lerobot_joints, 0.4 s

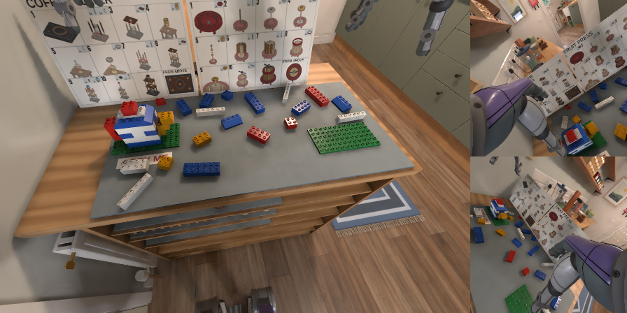R joints 90 69 -21 110 91 -97 7, 450 -316 305, 0 0 -100, 88 48 0, 96, tips 15 -12 123, 21 106 124, 4 106 125, -13 107 122. L joints 111 34 -42 99 56 -112 43, 558 166 331, 0 0 -100, -100 0 0, 96, tips 15 12 123, 21 -106 124, 4 -106 125, -13 -107 122. Torso joints 424. Base. Head -10 55. Camera 160 -12 435, 57 -10 -82, -17 -99 0
{"right_j1.pos": 90.0, "right_j2.pos": 69.4, "right_j3.pos": -21.3, "right_j4.pos": 109.9, "right_j5.pos": 91.3, "right_j6.pos": -97.2, "right_j7.pos": 6.5, "right_grip.pos": 100, "right_thumb_x.pos": 14.9, "right_thumb_y.pos": -12.0, "right_thumb_z.pos": 123.1, "right_index_x.pos": 21.1, "right_index_y.pos": 105.6, "right_index_z.pos": 124.2, "right_middle_x.pos": 3.9, "right_middle_y.pos": 106.3, "right_middle_z.pos": 125.3, "right_ring_x.pos": -12.5, "right_ring_y.pos": 106.7, "right_ring_z.pos": 121.6, "left_j1.pos": 110.8, "left_j2.pos": 33.8, "left_j3.pos": -41.8, "left_j4.pos": 98.8, "left_j5.pos": 56.4, "left_j6.pos": -112.1, "left_j7.pos": 43.3, "left_grip.pos": 100, "left_thumb_x.pos": 15.1, "left_thumb_y.pos": 12.0, "left_thumb_z.pos": 123.1, "left_index_x.pos": 21.1, "left_index_y.pos": -105.7, "left_index_z.pos": 124.2, "left_middle_x.pos": 4.0, "left_middle_y.pos": -106.2, "left_middle_z.pos": 125.3, "left_ring_x.pos": -12.5, "left_ring_y.pos": -106.9, "left_ring_z.pos": 121.5, "t1.pos": 424.0, "forward.pos": 0.0, "left.pos": 0.0, "turn_left.pos": 0.0, "pan.pos": -9.9, "tilt.pos": 55.0}

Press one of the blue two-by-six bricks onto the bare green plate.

{"right_j1.pos": 89.6, "right_j2.pos": 69.7, "right_j3.pos": -21.2, "right_j4.pos": 109.3, "right_j5.pos": 91.4, "right_j6.pos": -96.8, "right_j7.pos": 5.8, "right_grip.pos": 100, "right_thumb_x.pos": 14.9, "right_thumb_y.pos": -12.0, "right_thumb_z.pos": 123.1, "right_index_x.pos": 21.1, "right_index_y.pos": 105.6, "right_index_z.pos": 124.3, "right_middle_x.pos": 3.9, "right_middle_y.pos": 106.3, "right_middle_z.pos": 125.3, "right_ring_x.pos": -12.6, "right_ring_y.pos": 106.7, "right_ring_z.pos": 121.6, "left_j1.pos": 111.1, "left_j2.pos": 33.3, "left_j3.pos": -42.3, "left_j4.pos": 98.4, "left_j5.pos": 56.2, "left_j6.pos": -112.0, "left_j7.pos": 43.4, "left_grip.pos": 100, "left_thumb_x.pos": 15.1, "left_thumb_y.pos": 12.0, "left_thumb_z.pos": 123.1, "left_index_x.pos": 21.1, "left_index_y.pos": -105.7, "left_index_z.pos": 124.2, "left_middle_x.pos": 4.0, "left_middle_y.pos": -106.2, "left_middle_z.pos": 125.3, "left_ring_x.pos": -12.5, "left_ring_y.pos": -106.9, "left_ring_z.pos": 121.5, "t1.pos": 424.0, "forward.pos": 6.5, "left.pos": -8.8, "turn_left.pos": -1.2, "pan.pos": -9.9, "tilt.pos": 55.0}
